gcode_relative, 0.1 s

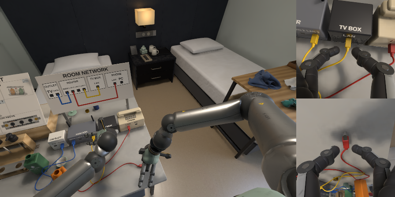R 422 -103 820, 9 33 -94, -96 29 1, 21, tips 0 -20 144, 23 102 129, 0 19 147, -23 103 129. L 615 43 885, 70 6 -71, 5 -100 -2, 21, tips 0 20 145, 23 -103 129, 0 -18 146, -23 -102 129. Base. Camera 134 -28 1540, 70 -24 -68, -33 -95 0

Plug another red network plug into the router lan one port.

T1 G91 G1 X-0.2 Y0.3 Z-2.5 A0.0 B0.0 C0.3 S21.1
T2 G91 G1 X0.0 Y0.0 Z0.0 A0.0 B0.0 C0.0 S21.1
